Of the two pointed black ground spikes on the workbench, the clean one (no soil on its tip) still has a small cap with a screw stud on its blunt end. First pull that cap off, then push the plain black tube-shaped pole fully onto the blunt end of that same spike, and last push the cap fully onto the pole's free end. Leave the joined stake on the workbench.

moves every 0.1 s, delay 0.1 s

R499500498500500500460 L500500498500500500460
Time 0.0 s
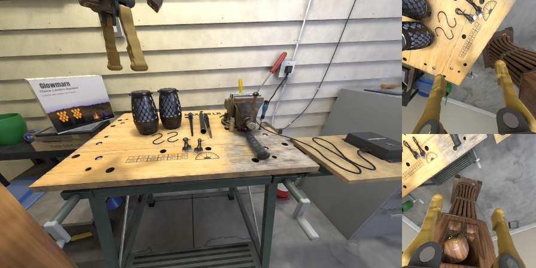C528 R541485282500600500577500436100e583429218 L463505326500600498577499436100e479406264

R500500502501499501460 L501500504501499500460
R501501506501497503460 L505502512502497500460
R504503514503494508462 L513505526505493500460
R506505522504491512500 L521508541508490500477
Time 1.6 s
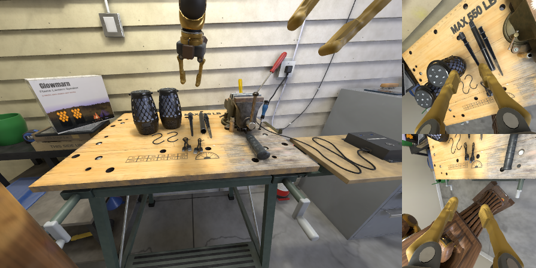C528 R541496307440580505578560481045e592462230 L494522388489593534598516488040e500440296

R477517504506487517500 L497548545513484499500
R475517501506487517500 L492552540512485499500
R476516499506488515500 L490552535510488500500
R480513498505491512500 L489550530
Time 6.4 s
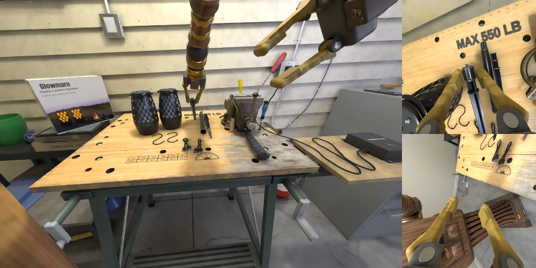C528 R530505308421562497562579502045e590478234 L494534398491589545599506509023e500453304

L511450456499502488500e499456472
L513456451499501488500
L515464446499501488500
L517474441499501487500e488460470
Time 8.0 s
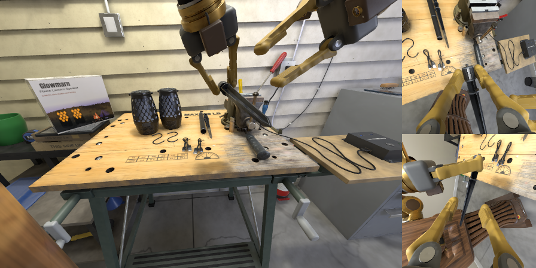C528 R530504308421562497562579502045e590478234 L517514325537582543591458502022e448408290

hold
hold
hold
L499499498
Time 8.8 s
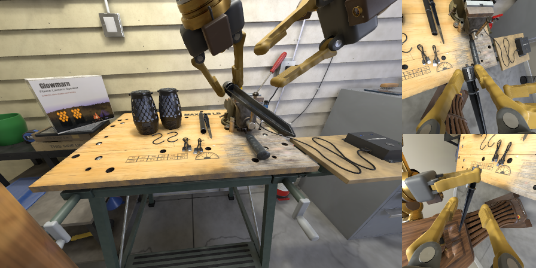C528 R530504308421562497562579502045e590478234 L518514322539581543590456502022e447409291

R487508498
R476517497501501500500
R468523497
R467524497
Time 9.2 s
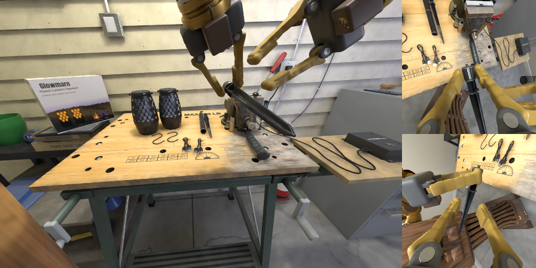C528 R524509308421562498562579502034e589480235 L518514323539581543590456502022e447409291

R470520497
R478515498
R484510497
R491506498
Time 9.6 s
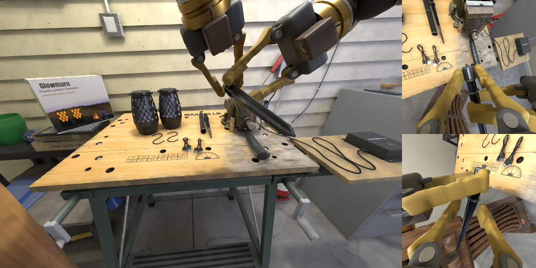C528 R516515308421562498562579502034e587484237 L518514323539581543590456502022e447409291

R496502498
hold
R499499498500500500466
hold
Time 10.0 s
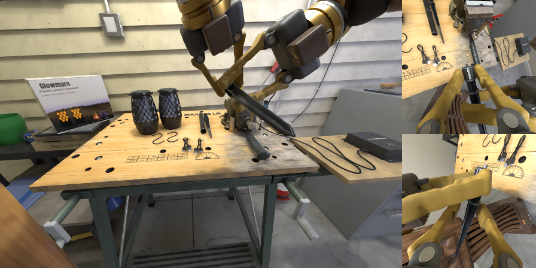C528 R515516308421562498562579502021e586484237 L518514323539581543590456502022e447409291

hold
hold
hold
R500498498501500500500
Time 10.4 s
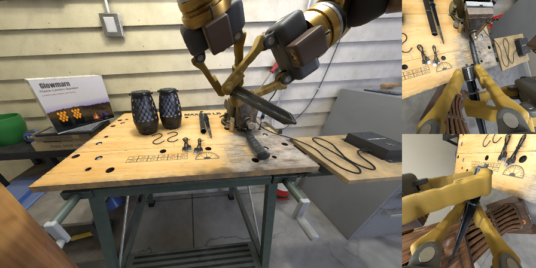C528 R514516308421561498561579502010e586484237 L518514323539581543590456503022e447409291

hold
hold
hold
L498501501
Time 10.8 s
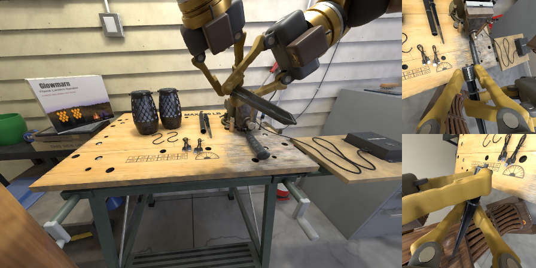C528 R514516308421561498561579502010e586484237 L518514323539581543590456503022e447409291

L498502504
L497501510
L497501516
L496501524
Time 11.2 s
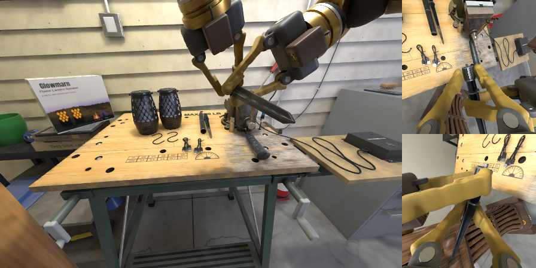C528 R515516308421561499561579502010e586484237 L518514324539582542590456503022e447409291

L497500530
L497500530
L498499526
L498500512
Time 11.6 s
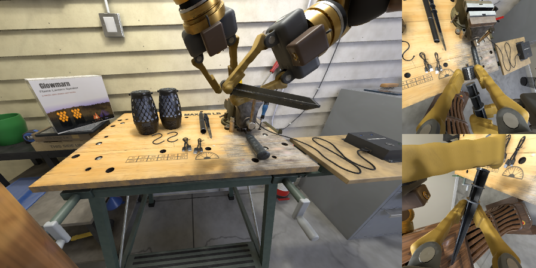C528 R515515308421561498561579503009e587484237 L517514333539582542590456502022e447410292

R499500498 L498499504
hold
hold
hold
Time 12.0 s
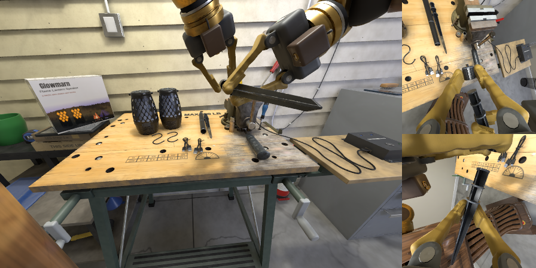C528 R515516308421561498561579503009e587484237 L517514335539581543590456502022e447410293

hold
hold
L498501498
hold
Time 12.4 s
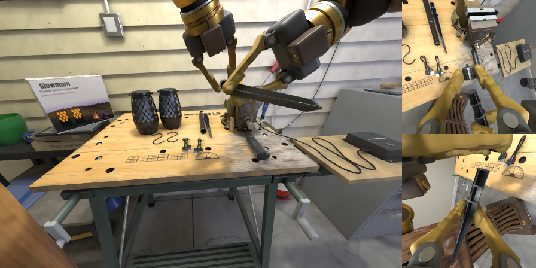C528 R515516308421561498561579503009e586484237 L517514335539581543590456502022e447410293

hold
L498501498
hold
hold
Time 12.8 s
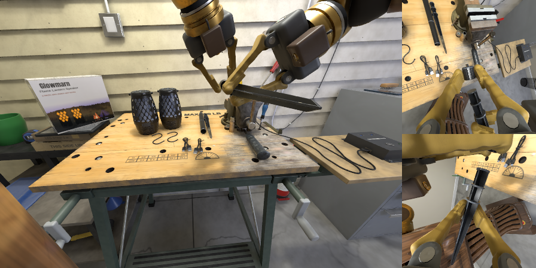C528 R515516308421561498561579503009e586484237 L517514334539581543590456502022e447410293

hold
L489502498500500502500
L478504498501500505500
L461509497501499510500
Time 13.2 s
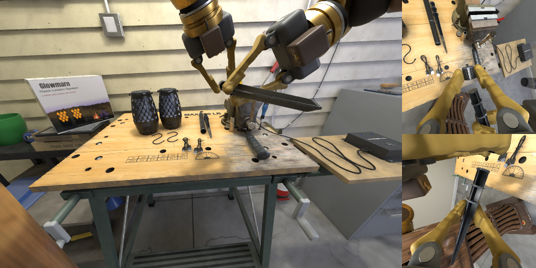C528 R515516308421561498561579503009e586484237 L515515334538582543591458502022e446410292

L447514496502498514500
L441524493502498517500
L441533490503498519500
L447544487503498519500e527521531
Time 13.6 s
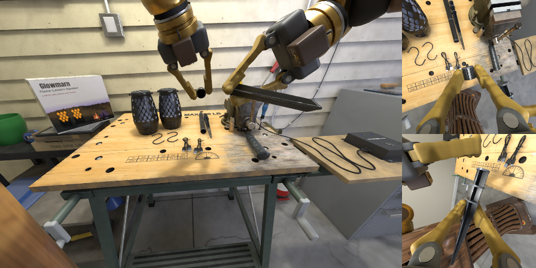C528 R515516308421561498561579503009e587484237 L498522333523586545596473502022e446409291

L455551485503498519500e536531541
L463556484502498518500e546541547
L468558485502498517500e554549546
L477561488502499513500e550559548
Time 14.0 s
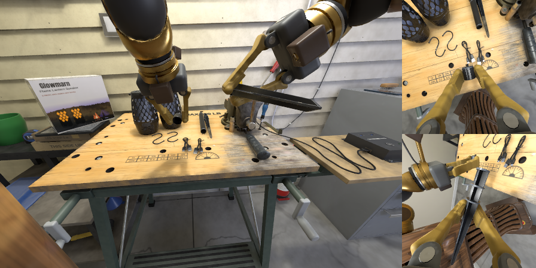C528 R515516308421561498561579503009e587484237 L484542328502587548600496504022e456419304

L484562491e541566546
L491555494e529562538
L495544496
L497529497
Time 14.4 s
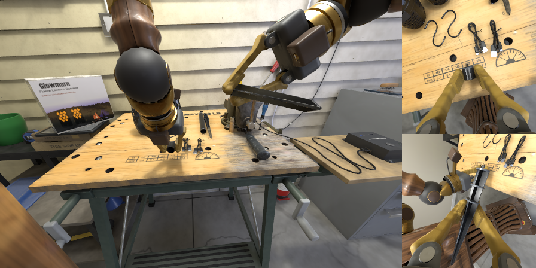C528 R515516308421561498561579502009e587484237 L481558326498587549600500504022e465439318

L498517498500500500518
hold
hold
hold
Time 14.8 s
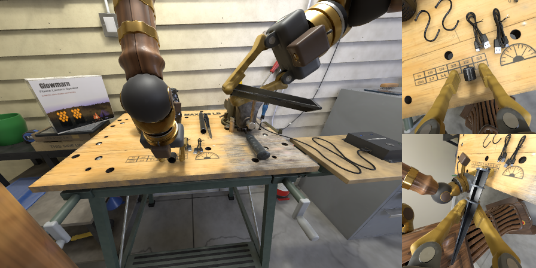C528 R515516308421561498561579503009e586484237 L481562326498587549600500504041e466444320

hold
hold
hold
L498492498
L499482499
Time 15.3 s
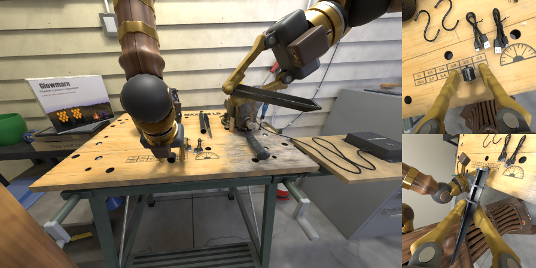C528 R515516308421561498561579503009e586484237 L481562326498587549600500504041e466443320

L500466501
L501457505499500500489
L508464518494500500500
L513480531488499500500
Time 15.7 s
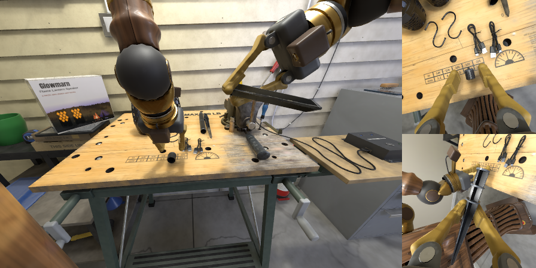C528 R515516308421561498561579503009e587484237 L483549330498589546600500504030e462429312

L516494535486499500500
L514500530488499500500
L510503521490500500500
L507506520492499499500
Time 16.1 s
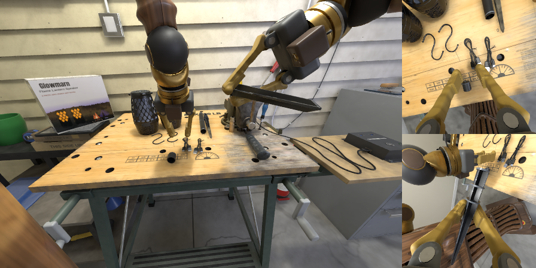C528 R515516308421561498561579503009e586484237 L487549339497594534600501505030e470424304

L513504528492500498500e609538454
L522503538489501497500e611556458
L527502543485501498500e590568477
L528503544482501500500e551571507
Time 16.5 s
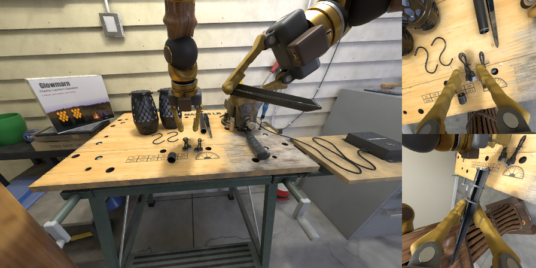C528 R515516308421561498561579503009e586484237 L494550352500597523600499504030e498434293

L523506547482500501500e519568531
L520507550483500500500e499568545
L515506546487500500500e489564546
L507505537
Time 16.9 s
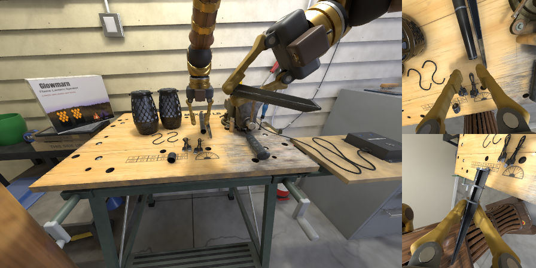C528 R515516308421561498561579503009e586484237 L503552368499600502600501504030e501452302

L500504525497500499500
L498502512
hold
hold
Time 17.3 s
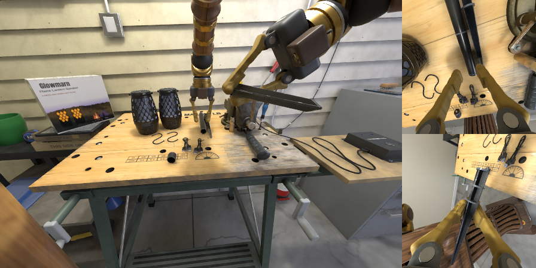C528 R515516308421561498561579503009e587484237 L503554375500600499600500504030e498458308

hold
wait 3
L500498499
hold
L500498499
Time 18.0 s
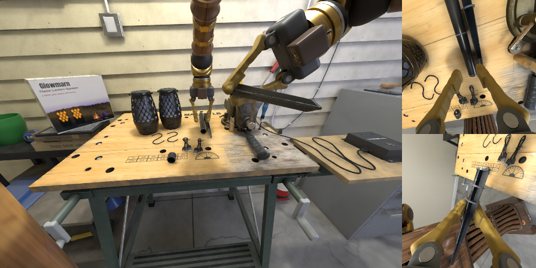C528 R515516308421561498561579503009e586484237 L503554375500600500600500504030e498457308

hold
hold
L499504498
L499510499
L497518499
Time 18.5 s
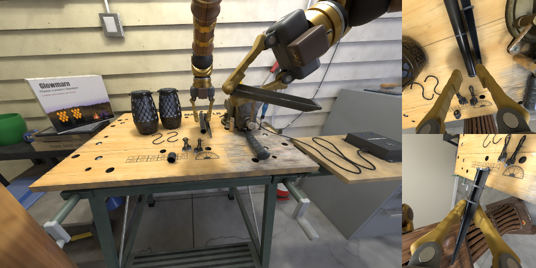C528 R515516308421561498561579503009e586484237 L504555376500600500600500504030e498458308

L494521499
L493520499
L493516498
L495512498
